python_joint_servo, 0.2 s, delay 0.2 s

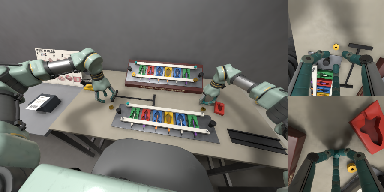R joints 82 39 -88 64 -126 101 -6, 606 -335 17, 0 0 -100, -100 1 0, 14, tips 0 -14 147, 14 8 147, -13 8 147. L joints 94 57 -91 112 -123 110 58, 454 299 110, 0 0 -100, 77 64 0, 38, tips 0 27 147, 23 -14 147, -23 -14 147. Torso joints 356. Base. Camera 105 13 541, 68 11 -73, 16 -99 0
right.servo_j([1.425, 0.688, -1.541, 1.124, -2.191, 1.759, -0.100])
right.gripper.move(0.014)
right.move_thumb(0.000, -0.014, 0.147)
right.move_index(0.014, 0.008, 0.147)
right.move_middle(-0.013, 0.008, 0.147)
left.servo_j([1.634, 0.998, -1.596, 1.946, -2.153, 1.924, 1.018])
left.gripper.move(0.038)
left.move_thumb(0.000, 0.027, 0.147)
left.move_index(0.023, -0.014, 0.147)
left.move_middle(-0.023, -0.014, 0.147)
torso.move(0.356)
base.move(0.000, 0.000, 0.000)

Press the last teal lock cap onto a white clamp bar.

right.servo_j([1.492, 0.704, -1.558, 1.161, -2.186, 1.823, -0.118])
right.gripper.move(0.000)
right.move_thumb(0.000, -0.009, 0.145)
right.move_index(0.009, 0.005, 0.144)
right.move_middle(-0.008, 0.005, 0.144)
left.servo_j([1.634, 0.999, -1.596, 1.947, -2.153, 1.924, 1.018])
left.move_index(0.023, -0.013, 0.147)
base.move(0.000, 0.000, -0.001)
